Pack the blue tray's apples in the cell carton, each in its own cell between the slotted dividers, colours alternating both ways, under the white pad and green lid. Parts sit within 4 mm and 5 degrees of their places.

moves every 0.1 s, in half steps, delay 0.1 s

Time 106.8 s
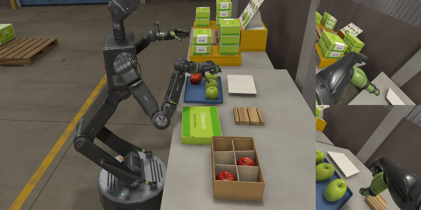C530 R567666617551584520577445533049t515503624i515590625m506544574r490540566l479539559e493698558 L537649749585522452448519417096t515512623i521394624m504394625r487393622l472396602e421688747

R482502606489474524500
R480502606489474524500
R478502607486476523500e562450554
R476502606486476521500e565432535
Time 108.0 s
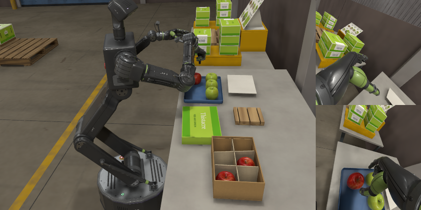C530 R551676681500600499562500578049t515503624i515590625m506544574r490540566l479539559e526664595 L537649750585521452448519416096t515512623i521394624m504394625r487393622l472396602e422688748

hold
hold
hold
hold
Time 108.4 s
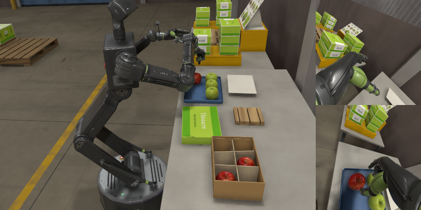C530 R551676681500600500562500578049t515503624i515590625m506544574r490540566l479539559e526664596 L537649749585522452448519417096t515512623i521394624m504394625r487393622l472396602e422688748

R499498496
L497496497
R499500496
hold
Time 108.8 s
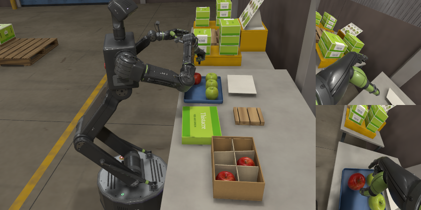C530 R551676681500600500562500578049t515503624i515590625m506544574r490540566l479539559e526664596 L537649749585522452448519417096t515512623i521394624m504394625r487393622l472396602e422688748

R499498496
hold
R499508498
R498528499
R498534499
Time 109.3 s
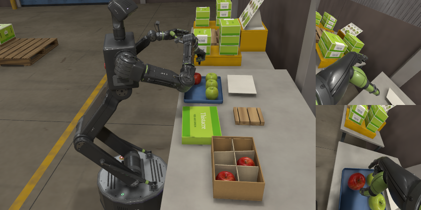C530 R551677681500600500562500578049t515503624i515590625m506544574r490540566l479539559e526665595 L537649749585522452448519417096t515512623i521394624m504394625r487393622l472396602e422688748

R498526499
R499514496
R499506496
hold
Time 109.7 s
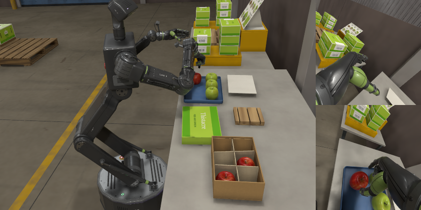C530 R551683681500600500562500578049t515503624i515590625m506544574r490540566l479539559e524668594 L537649749585522452448519417096t515512623i521394624m504394625r487393622l472396602e422688748

hold
R498498499
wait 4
L496496495
hold
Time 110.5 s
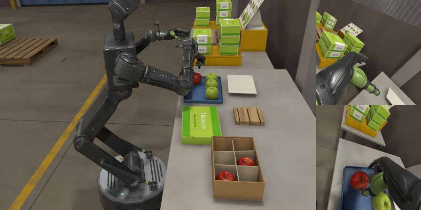C530 R551684681500600500562500579049t515503624i515590625m506544574r490540566l479539559e524668594 L537649749585522452448519417096t515512623i521394624m504394625r487393622l472396602e422688748

hold
hold
R499520498t500493500i500507500
R499540496
R498550494
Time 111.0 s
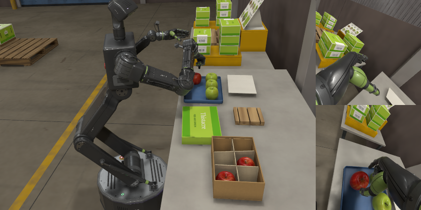C530 R551686681500600500562500579051t515502624i515592625m506544574r490540566l479539559e524669594 L537649749585522452448519417096t515512623i521394624m504394625r487393622l472396602e421688747

R499544496
R499526498
hold
hold
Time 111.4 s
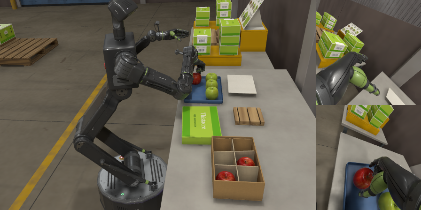C530 R551695681500600500562500579059t515496624i515597625m506544574r490540566l479539559e522674592 L537649749585522452448519417096t515512623i521394624m504394625r487393622l472396602e421688747

R497498497
Rt500507500i500494500
hold
Rt500506500i500494500
Rt500506500i500494500
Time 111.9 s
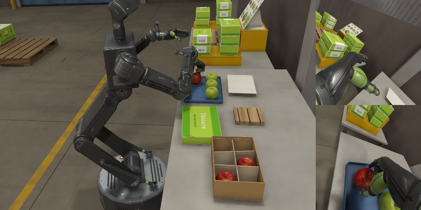C530 R551695681500600500562500579050t515503624i515592625m506544574r490540566l479539559e522674592 L537649749585522452448519417096t515512623i521394624m504394625r487393622l472396602e421688747

Rt500506500i500494500
Rt500506500i500494500
Rt500505500i500494500
Ri500495500
Rt501511500i501489500m500500497r500500498l500500498
Rt501518499i501483499r500500497l501500497
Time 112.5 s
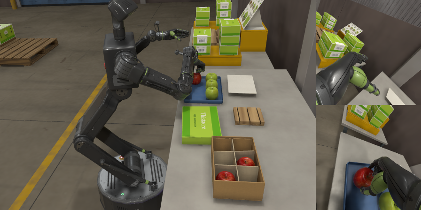C530 R551695681500600500562500579042t515507624i515586625m506544574r490540566l479539559e522674592 L537649749585522452448519417096t515512623i521394624m504394625r487393622l472396602e421688747

R499492498t501519499i501482499m500500497
R499470498t501519498i501481498m500500497r500500497l501501497
R498442499m500500497r500500497
R497414497m500500497l500500498
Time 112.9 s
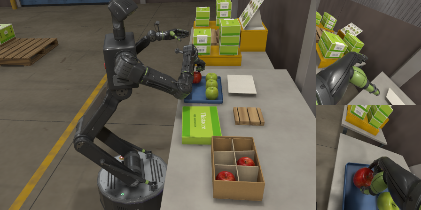C530 R551691681500600500562500579040t515509624i515584625m506544570r490540562l479540555e522673592 L537649749585522452448519417096t515512623i521394624m504394625r487393622l472396602e421688747

R497398490m500500497r500500497l500500498
R498402467e524446491
R500420439500502500500m500500497r500501497l500501498e525446453
R505452413e520454414
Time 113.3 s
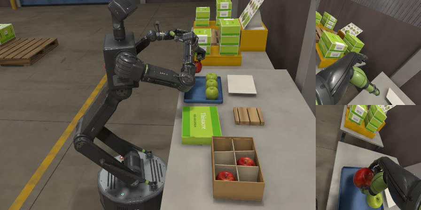C530 R551671676500600500562500578040t515509624i515584625m506544566r490540559l479540553e527663593 L537649749585521452448519417096t515512623i521394624m504394625r487393622l472396602e421688747

R504480396500504500500t500519498m500500497l500501498e507474400
R502494389m500501498r500501499e493496395
R502496391501504502500
R502496391501504502500
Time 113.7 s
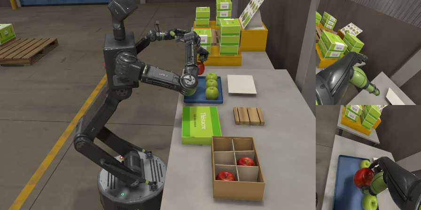C530 R552667654500600500564499577040t515509624i515584625m506545563r490542557l478541551e528657572 L537649749585522452448519417096t515512623i521394624m504394625r487393622l472396602e421688747

R502498391500504500500r499501499l500501500
R504498390498504501500
R504496388498504501500
R502496389500504500500
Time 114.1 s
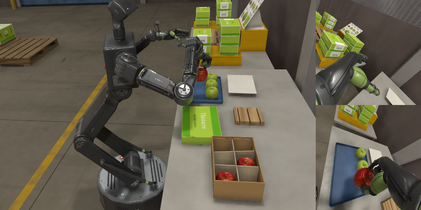C530 R553667630500600500567500574041t515509624i515584625m506545563r490542556l478542551e522659552 L537649749585522452448519417096t515512623i521394624m504394625r487393622l472396602e421688747

R502498391500504500500
R503496393
R502496391500504500500e437496429
R502496391500504500500
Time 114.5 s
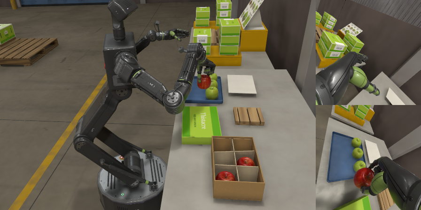C530 R554666606500600501569499573041t515509624i515584625m506545563r490543556l478542551e510658533 L537649749585522452448519417096t515512623i521394624m504394625r487393622l472396602e421688747

R502496391498504501500
R503496393498504501500
R503496393500504500500
R503496393500504500500 L500498500
